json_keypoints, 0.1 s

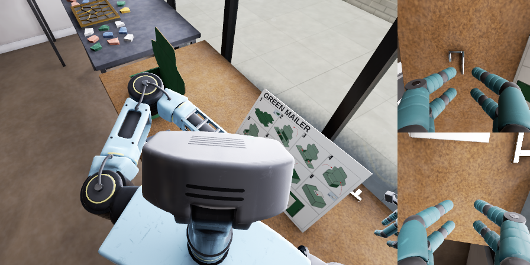R 357 -450 904, -2 7 -100, 89 -45 -5, 30, tips 19 -23 131, 19 23 131, -19 23 131, -19 -22 131. L 271 6 906, 0 0 -100, 89 -45 0, 22, tips 19 19 132, 19 -19 131, -19 -19 131, -19 19 131. Base. Camera -40 -27 1629, 56 25 -79, 41 -91 -1
{"right": {"points": [359.9, -459.0, 1023.7, 335.2, -439.0, 905.4, 379.5, -461.6, 902.8], "thumb": [18.7, -23.0, 131.0], "index": [18.6, 23.0, 131.1], "middle": [-18.6, 22.9, 131.3], "ring": [-18.6, -22.5, 131.2]}, "left": {"points": [271.4, 5.0, 1025.7, 290.1, -4.0, 905.7, 252.6, 15.1, 905.7], "thumb": [18.7, 19.3, 131.5], "index": [18.6, -19.0, 131.1], "middle": [-18.6, -19.4, 131.2], "ring": [-18.6, 18.9, 131.0]}, "base": [0.0, 0.0, 0.000]}

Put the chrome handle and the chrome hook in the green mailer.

{"right": {"points": [410.1, -488.3, 1009.4, 385.6, -468.2, 891.0, 429.9, -491.2, 888.5], "thumb": [18.7, -22.8, 131.1], "index": [18.6, 22.9, 131.2], "middle": [-18.6, 22.8, 131.3], "ring": [-18.6, -23.1, 131.3]}, "left": {"points": [270.9, 2.3, 1013.2, 289.7, -6.8, 893.2, 251.9, 12.4, 893.3], "thumb": [18.7, 19.4, 130.9], "index": [18.6, -19.3, 131.2], "middle": [-18.6, -19.8, 131.1], "ring": [-18.6, 19.2, 131.1]}, "base": [0.1, -0.3, 0.000]}
